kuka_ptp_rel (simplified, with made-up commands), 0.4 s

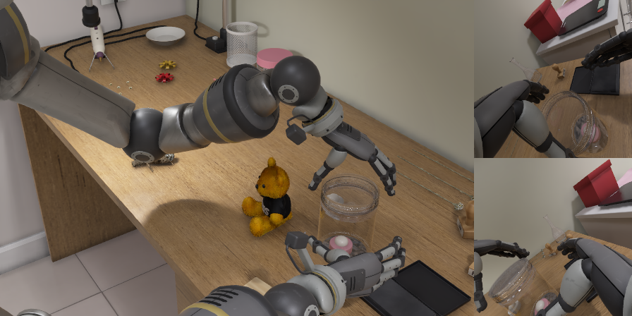R joints 94 14 -93 66 -131 -8 -76, 761 156 101, -9 97 -22, 100 10 0, 81, tips 13 -22 96, 18 101 97, 3 102 98, -11 102 95, -23 97 79. L joints 66 26 -14 95 25 -89 16, 755 257 122, 0 0 -100, -100 -2 0, 81, tips 17 21 98, 17 -100 99, 2 -97 101, -11 -96 98, -23 -90 84. Torso joints 145. Camera 710 -566 692, -14 83 -54, 99 16 -1

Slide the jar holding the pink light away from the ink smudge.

R: PTP_REL {A1 2.20, A2 1.44, A3 -2.96, A4 0.81, A5 0.57, A6 -1.92, A7 2.50}
L: PTP_REL {A1 0.27, A2 -2.21, A3 -0.96, A4 0.65, A5 -8.48, A6 -3.94, A7 10.26}
L: SET_thumb({thumb_x -0.6, thumb_y -2.2, thumb_z 1.7})
L: SET_index({index_x -0.4, index_y 4.4, index_z 3.1})
L: SET_little({little_x -0.7, little_y -1.7, little_z -0.7})
